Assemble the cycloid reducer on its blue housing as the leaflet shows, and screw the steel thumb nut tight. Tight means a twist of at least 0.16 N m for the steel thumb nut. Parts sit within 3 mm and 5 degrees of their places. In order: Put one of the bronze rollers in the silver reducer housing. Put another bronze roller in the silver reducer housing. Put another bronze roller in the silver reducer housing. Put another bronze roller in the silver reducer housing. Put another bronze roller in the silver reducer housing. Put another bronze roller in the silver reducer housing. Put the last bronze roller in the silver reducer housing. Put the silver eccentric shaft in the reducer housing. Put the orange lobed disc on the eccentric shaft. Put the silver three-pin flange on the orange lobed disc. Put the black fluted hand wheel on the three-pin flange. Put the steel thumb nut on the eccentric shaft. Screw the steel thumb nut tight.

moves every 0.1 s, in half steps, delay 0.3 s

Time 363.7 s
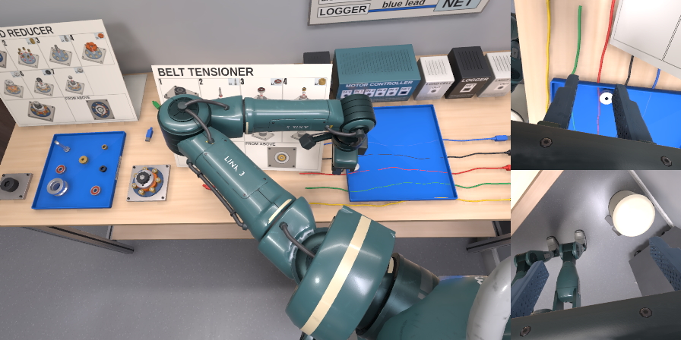C566 R680633257501600500585500448110e671563184 L534672326499600499511501599037e460603320

L518526514e523502512
L508514507501500498500e507502504
L501504503e498502499
hold
hold
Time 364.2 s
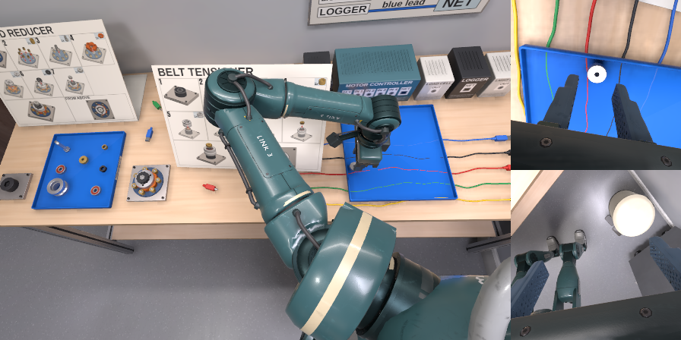C566 R680633257500600500585500448110e671563184 L547682332499600499509501600037e475604330

L500520500
L500540500
L500546500
L500540500
L500528500
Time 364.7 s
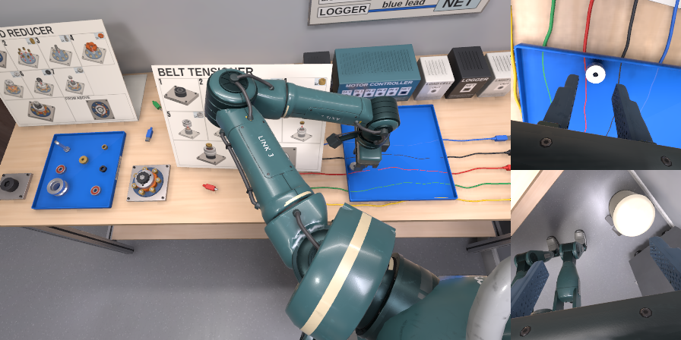C566 R680633257500600501585500448110e671563184 L547685332500600499509501600037e476606331

L500514500500500500483
L500506500
L500502500
hold
L500498500
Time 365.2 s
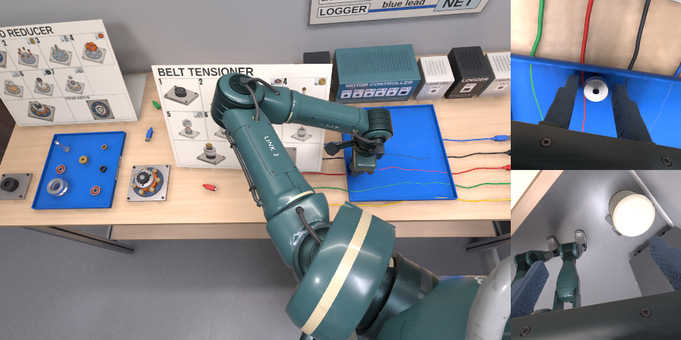C566 R680633257500600500585500448110e671563184 L547693332500600499509501600032e478608332

L498482499500500500494
L497462497500498500500
L482444484500492500500
L464432469500484500500
L432430465500468500500
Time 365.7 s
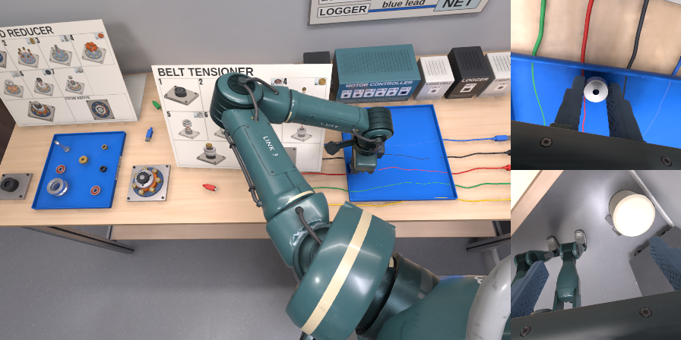C566 R680633257500600500585500448110e671563184 L546690332500600499509501600025e477608331

L405440469500450500500
L393460480498434499500
L392476490497424501500
L396486495499420502500
L399492500499420502500e436524388
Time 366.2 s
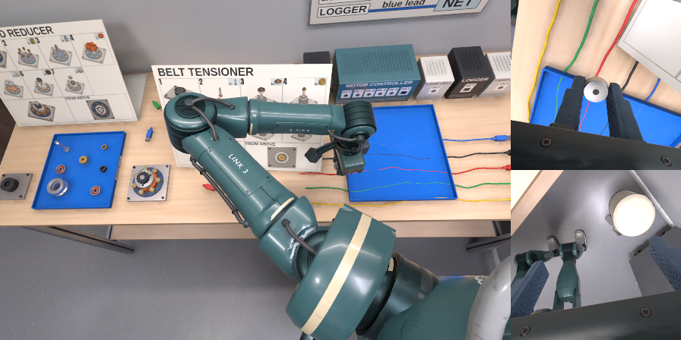C566 R680633257500600500585500448110e671563184 L530674325501600500479500598025e459605319

L398496502499420502500e446528388
L400498503499420502500e461524395
L400498503499422502500e470520398
L399498505500422500500e482518406
L399500507500420500500e489514417
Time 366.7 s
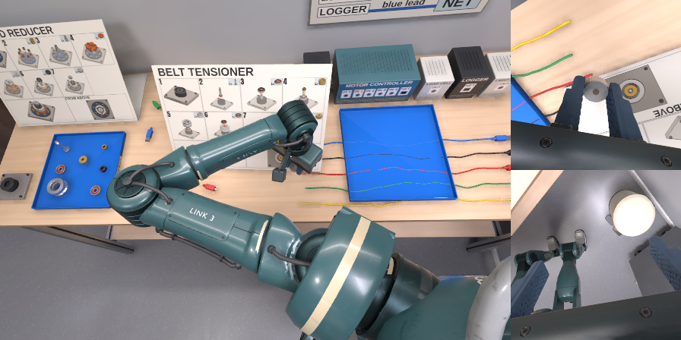C566 R680633257500600501585500448110e671563184 L502671324501600500418501557025e439610289

L399500505499422502500e494510429
L399498505499422502500e499512439
L399496505499422502500e501512446
L399494505500422500500e504510457
L404492504500424500500e502504467
